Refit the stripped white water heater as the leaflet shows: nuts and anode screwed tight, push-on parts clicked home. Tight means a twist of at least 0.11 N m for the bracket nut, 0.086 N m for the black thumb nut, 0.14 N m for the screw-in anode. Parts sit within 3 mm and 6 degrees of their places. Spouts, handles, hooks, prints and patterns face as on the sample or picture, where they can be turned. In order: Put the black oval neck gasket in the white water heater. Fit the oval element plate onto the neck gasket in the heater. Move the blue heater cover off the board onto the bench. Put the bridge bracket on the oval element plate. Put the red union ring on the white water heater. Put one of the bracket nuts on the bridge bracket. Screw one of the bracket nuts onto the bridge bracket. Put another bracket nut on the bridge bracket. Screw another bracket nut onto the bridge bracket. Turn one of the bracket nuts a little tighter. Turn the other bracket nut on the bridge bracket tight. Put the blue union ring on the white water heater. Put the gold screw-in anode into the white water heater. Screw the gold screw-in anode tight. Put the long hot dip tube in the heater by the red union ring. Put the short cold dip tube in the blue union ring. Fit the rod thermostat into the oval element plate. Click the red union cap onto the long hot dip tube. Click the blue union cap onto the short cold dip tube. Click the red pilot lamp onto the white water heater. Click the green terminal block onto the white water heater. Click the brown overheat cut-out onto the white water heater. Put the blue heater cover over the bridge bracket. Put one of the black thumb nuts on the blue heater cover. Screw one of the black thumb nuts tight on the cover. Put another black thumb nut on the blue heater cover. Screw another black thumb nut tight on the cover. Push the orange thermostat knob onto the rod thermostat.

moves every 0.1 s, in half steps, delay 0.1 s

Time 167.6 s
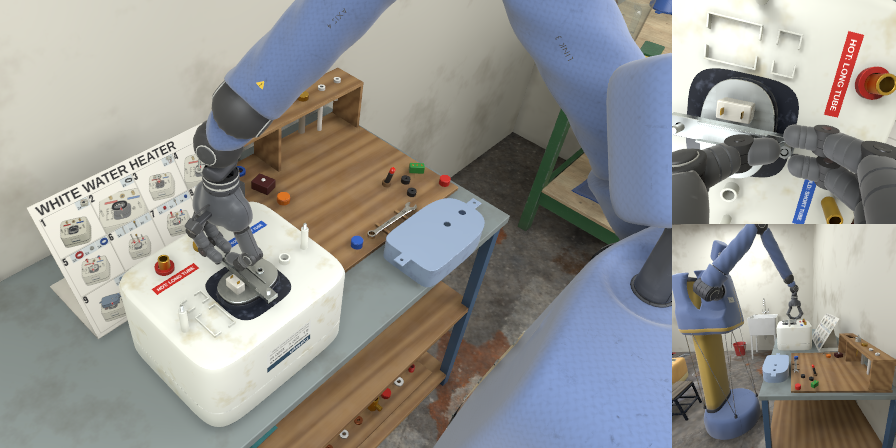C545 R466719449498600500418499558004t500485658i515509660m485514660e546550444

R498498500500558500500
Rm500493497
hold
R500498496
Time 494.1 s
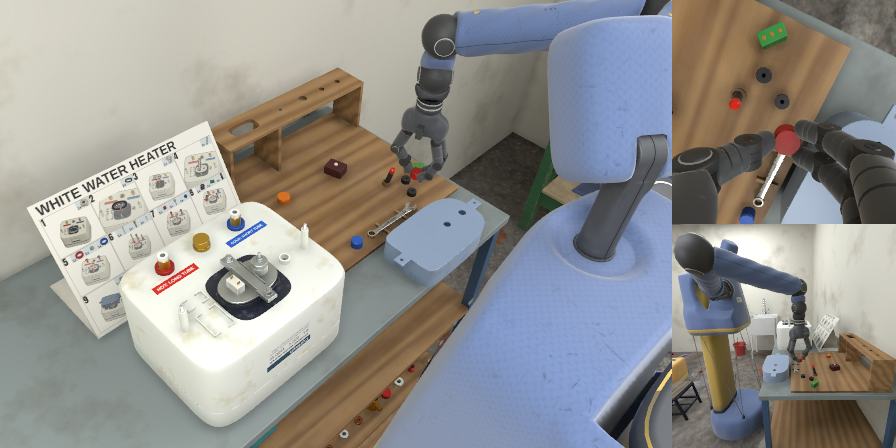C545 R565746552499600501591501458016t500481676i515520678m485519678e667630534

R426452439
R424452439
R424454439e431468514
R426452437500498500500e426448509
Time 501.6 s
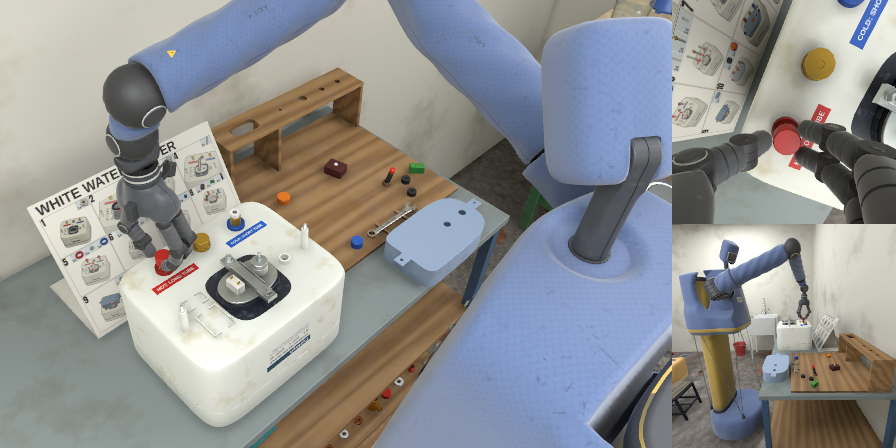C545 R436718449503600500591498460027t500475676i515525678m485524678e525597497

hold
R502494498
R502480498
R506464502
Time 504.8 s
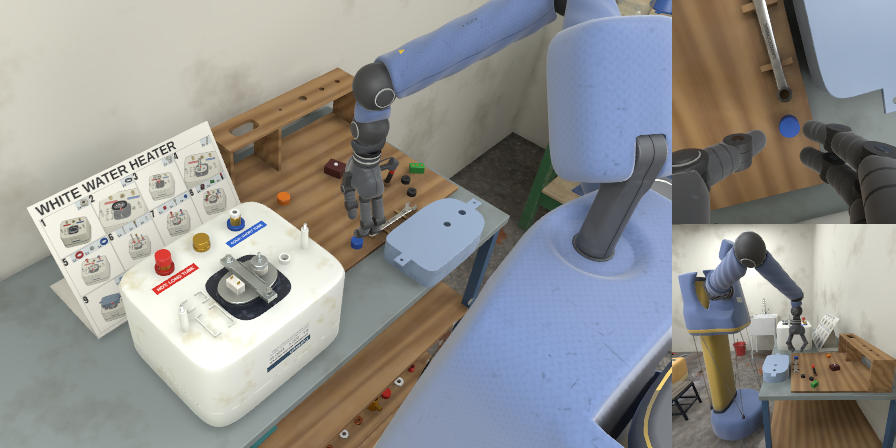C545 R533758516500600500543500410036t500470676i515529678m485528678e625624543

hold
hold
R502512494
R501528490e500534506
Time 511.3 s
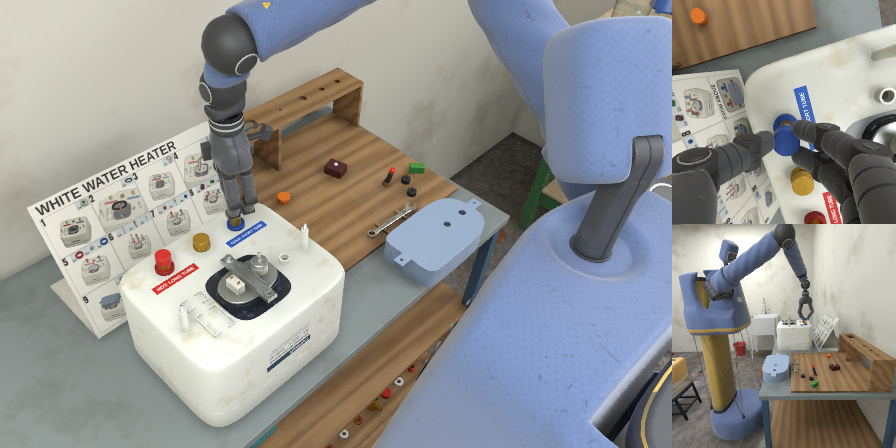C545 R467713480502600503544502410016t500480676i515518678m485519678e559590518

R502508498
R502506498
R502508498
R500508496
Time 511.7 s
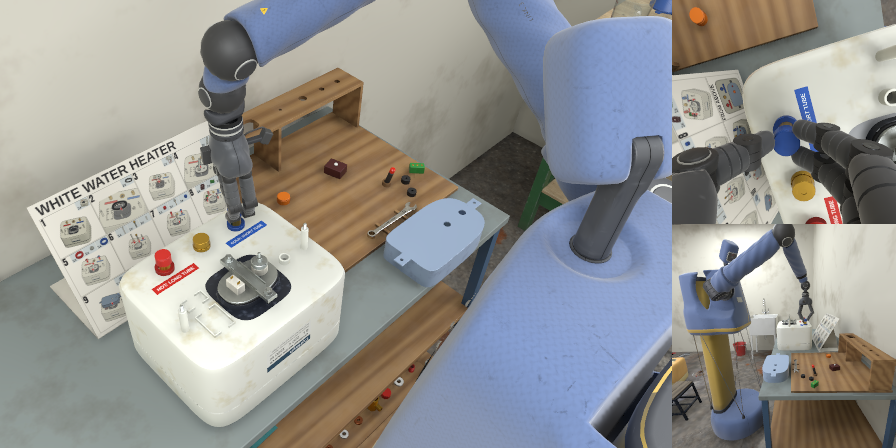C545 R467715480502600503544502410016t500480676i515518678m485519678e558589517

R500508496
R500508496i500481492
R500506498
R500498498
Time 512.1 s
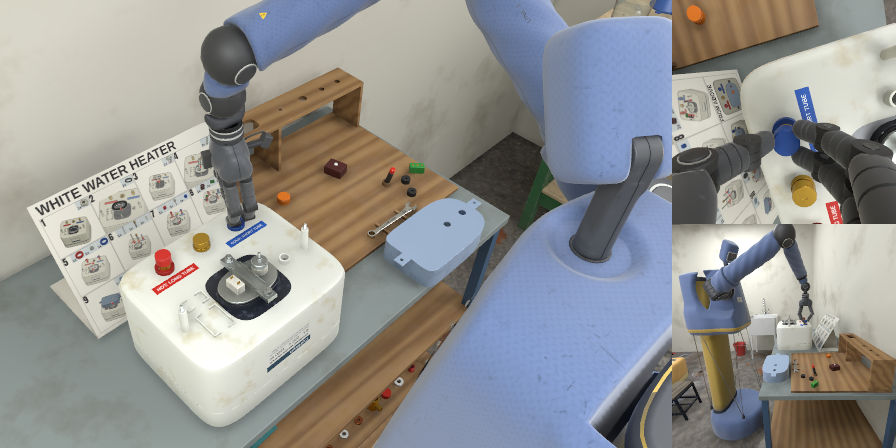C545 R467717480502600503544502410016t500480676i515518678m485519678e558590517

hold
hold
hold
R500498496
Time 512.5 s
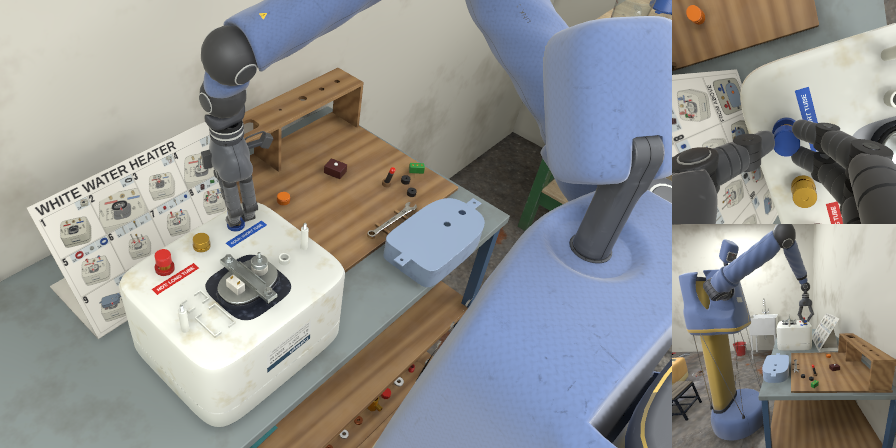C545 R467717480502600503544502410016t500480676i515518678m485519678e558590517

hold
hold
R500500498t500525489i500479491m500480492
R500504498t500526488m500479492
R500508496i500478491
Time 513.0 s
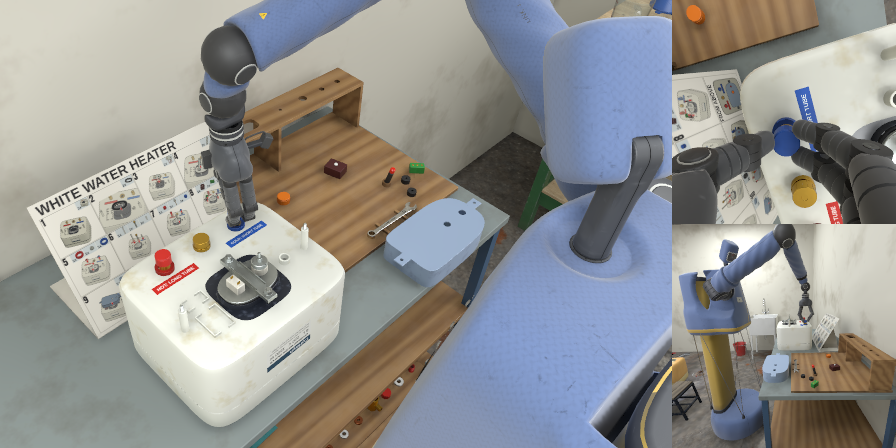C545 R467717480502600503544502410016t500480676i515518678m485519678e558590517

R500512496
R500514498
R500514498
hold
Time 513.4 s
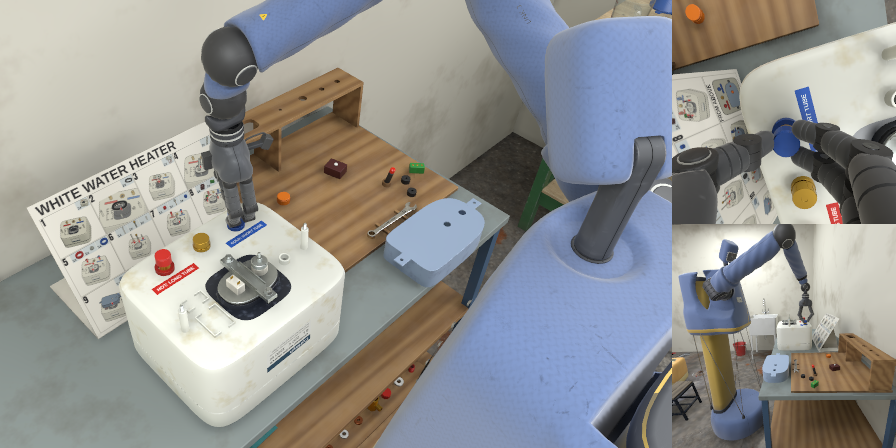C545 R467718480502600503544502410015t500480676i515517677m485519677e557591517

hold
R500518498t500530484i500476489m500476489
R500524498t500535481i500472487m500472487
R500526498t500535481m500471487
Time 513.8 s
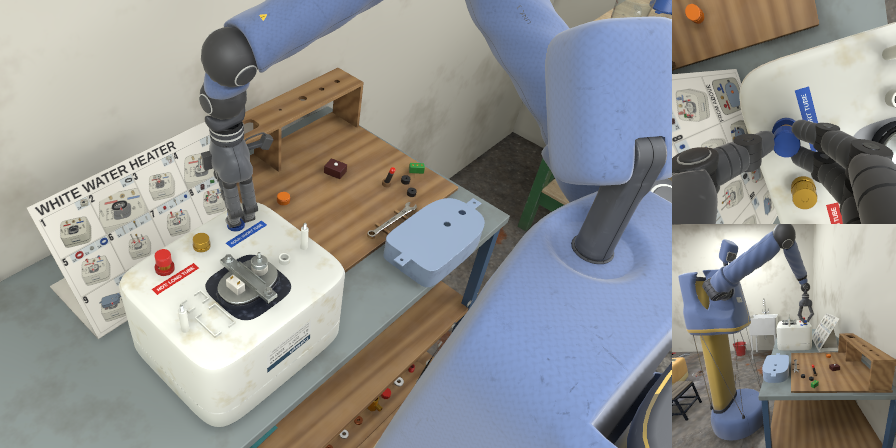C545 R467718480502600503544502410015t500480675i515517677m485519677e557591517

R500528496t500535481i500472487
R500530496
hold
R500528496
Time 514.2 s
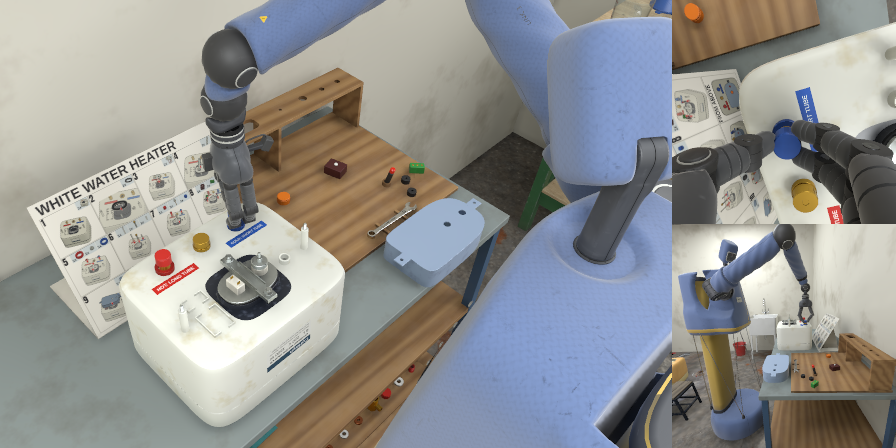C545 R467719481501600503544502410014t500481675i515516676m485519677e557592518

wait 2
R500512496
R500500498t500527487i500479491m500477491
R500498498t500510496i500492497m500492497
Rt500499500i500500499m500500499
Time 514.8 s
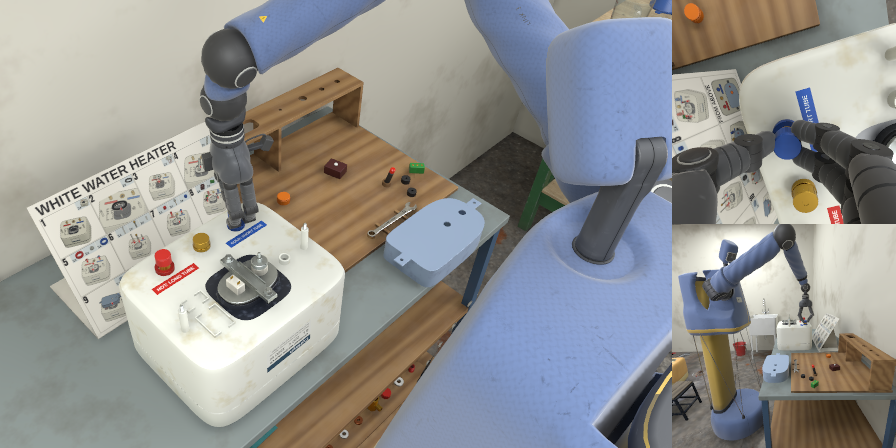C545 R467719481502600503544501410015t500481675i515517677m485520677e557592518

Rt500498500i500501500m500501500
Rt500497500i500502500m500502500
Rt500496500i500503500m500503500
Rt500492501i500509501m500506501
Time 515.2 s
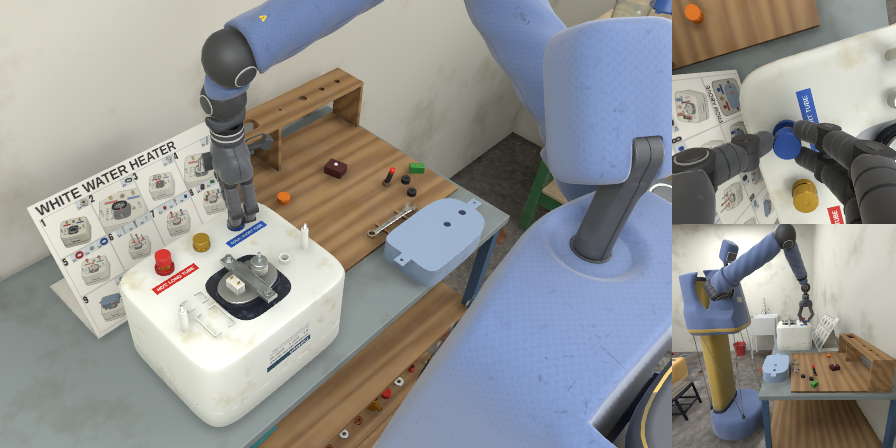C545 R467719481502600503544502410020t500478675i515519677m485522677e558592518

Rt500494501i500511501m500507500
R500498496t500496501i500509501m500504500
Rt500498501i500503501
R500494496m500500501
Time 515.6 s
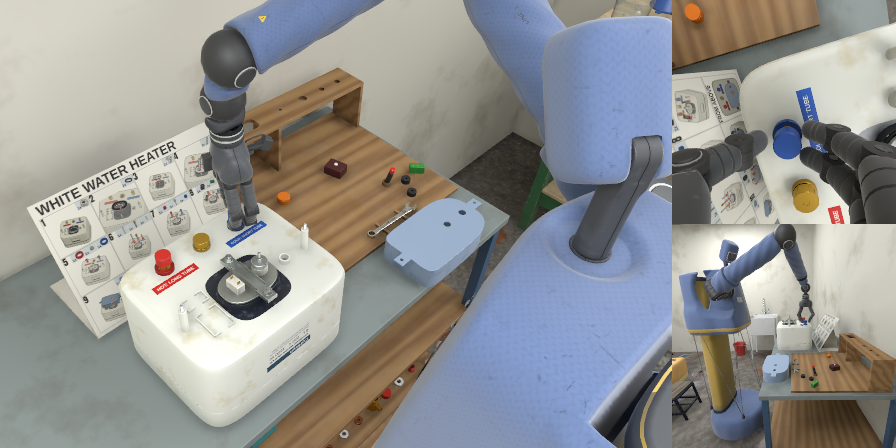C545 R467719481502600503544502410035t500471676i515529678m485529677e557592518

R500480496
R504468500
R523468513e530482504
R544480529502500502500t500504500i500496500m500495500e553486517
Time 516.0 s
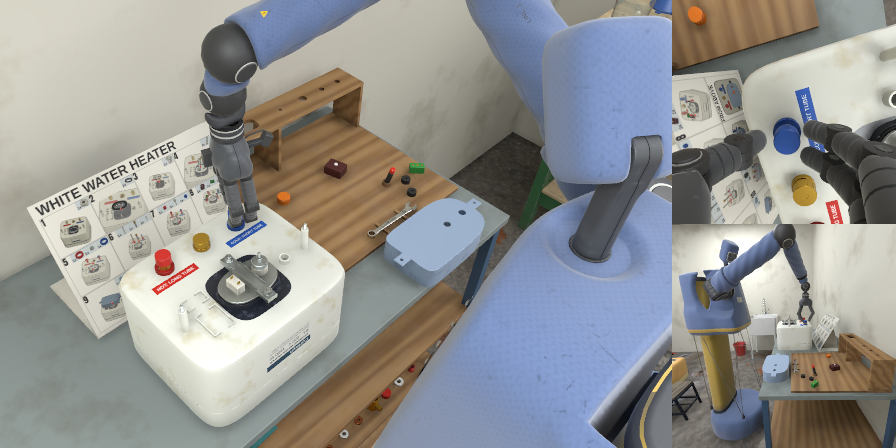C545 R468715481502600503544502410036t500470677i515529678m485529678e561588518

R565496546504500504500t500505500i500495500m500494500e572498531
R580510555504500504500t500505500i500495500m500494500e585508539
R584516557504500504500t500505500i500495500m500495500e591512538
R584516555504500504500t500504499i500496499m500496499e592514534
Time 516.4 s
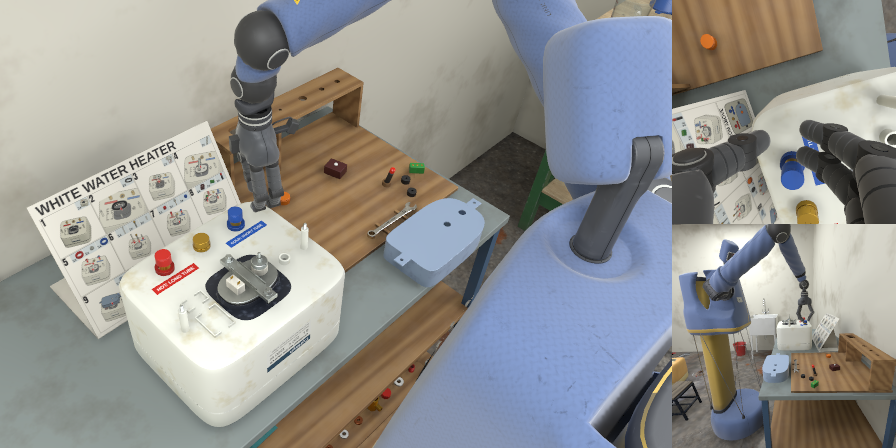C545 R482715492499600506544505410026t500475677i515524678m485523678e579588525

R582514555504500504500t500513495i500490496m500489496e594516532
R580514557504500504500t500501500i500498500m500499500e596520530
R580516559506502504500i500501501m500502501e596522526
R578518559506502504500e596526524
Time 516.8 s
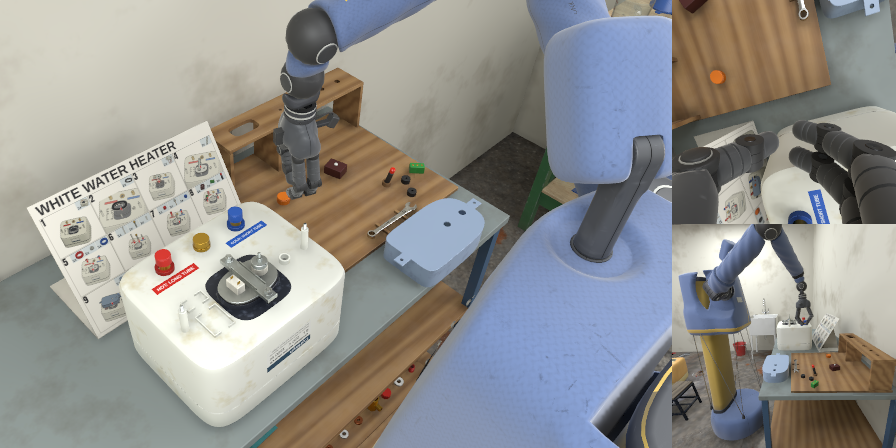C545 R498718503496600508544509411010t500484674i515517676m485516676e595590530

R576522559504500504500t500497501e593530520
R576524563504500504500e597532518
R574526563504500504500e597536514
R572526564506500504500e595542512
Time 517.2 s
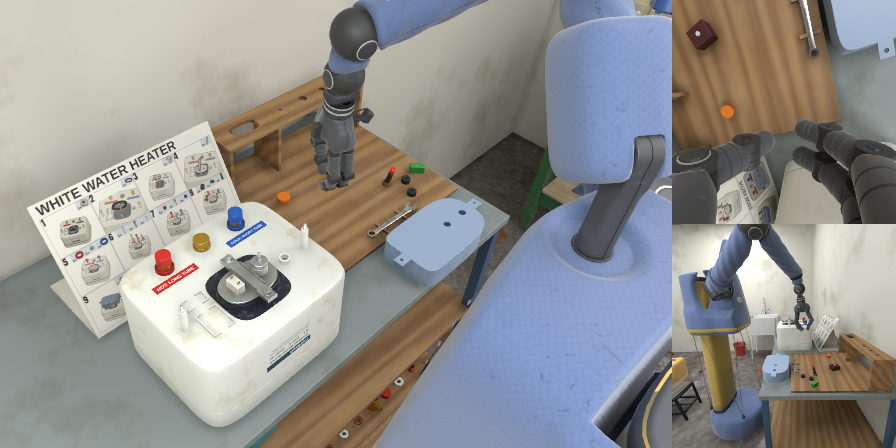C545 R515723517492599511543513411019t500478676i515520678m485520678e616596534

R568528566506500504500
R566530566506500504500e601572514
R566532568504500504500e599574508
R565534570504500504500e592566500
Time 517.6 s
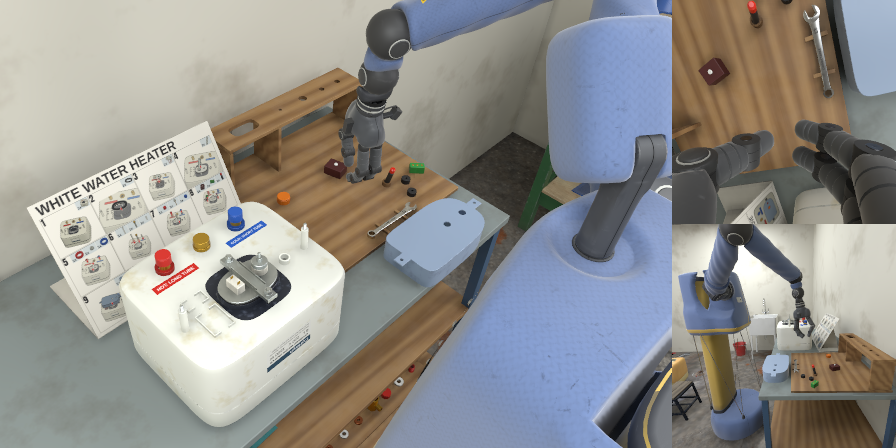C545 R530730532489598515542518411020t500478677i515520678m485520678e637607537

R563534570506500504500e594576498
R562534568506500504500e592578494
R562536568506502506500e585562487
R559536568506502506500e581558483
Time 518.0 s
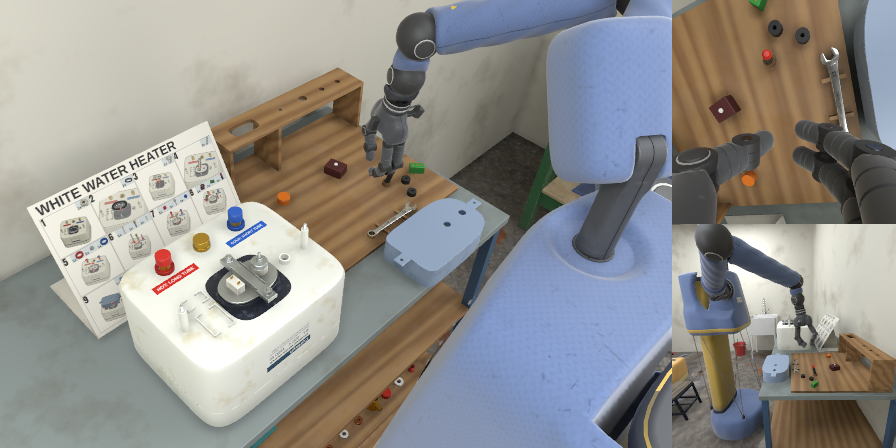C545 R544738548486598517542521412020t500478677i515520678m485520678e657622536

R556532565506500504500e573566483
R550530555504500504500e559556484
R531528538e535532490
R511526519e510516497
